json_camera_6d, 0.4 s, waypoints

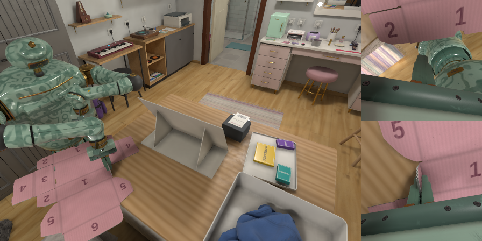R -324 211 858, 15 89 42, -86 33 -39, 3. L -490 48 1027, 2 78 63, -99 10 -10, 0. Base. Camera 727, -2 -78 -62
{"right": {"position": [-0.324, 0.211, 0.858], "rotation": [0.489, 0.305, -0.817, -0.859, 0.332, -0.390], "gripper": 0.003}, "left": {"position": [-0.490, 0.048, 1.027], "rotation": [0.140, 0.618, -0.774, -0.990, 0.102, -0.098], "gripper": 0.000}, "base": [0.000, 0.000, 0.000]}

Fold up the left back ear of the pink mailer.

{"right": {"position": [-0.304, 0.176, 0.902], "rotation": [0.677, 0.215, -0.704, -0.709, 0.447, -0.545], "gripper": 0.003}, "left": {"position": [-0.490, 0.049, 1.028], "rotation": [0.138, 0.620, -0.772, -0.990, 0.098, -0.098], "gripper": 0.000}, "base": [0.000, 0.000, 0.000]}
